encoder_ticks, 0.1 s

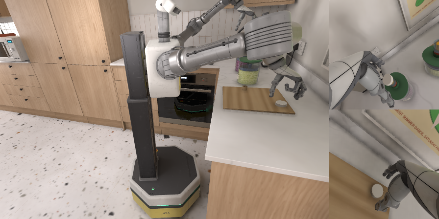R joints 98 77 -90 114 -110 73 -98, 590 -267 961, 0 0 -100, 95 -32 0, 84, tips 10 1 134, 26 101 135, 7 101 136, -11 43 71. L joints 84 78 -41 106 94 -88 31, 623 319 1204, 0 0 -100, -94 34 0, 104, tips 9 10 133, 25 -112 135, 6 -113 135, -11 -113 131. Torso joints 614. Base. Camera 52 -993 1311, -2 88 -47, 100 -1 -6
3167,2921,1027,3349,792,2878,938,84,10,1,134,26,101,135,7,101,136,-11,43,71,2999,2940,1587,3257,3112,1050,2399,104,9,10,133,25,-112,135,6,-113,135,-11,-113,131,614,0,0,2048

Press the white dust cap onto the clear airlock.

3159,2919,1025,3351,781,2876,949,84,10,1,134,26,101,136,7,101,136,-11,43,71,2999,2940,1587,3257,3112,1050,2399,104,9,10,133,25,-112,135,6,-113,135,-11,-113,131,614,0,0,2048
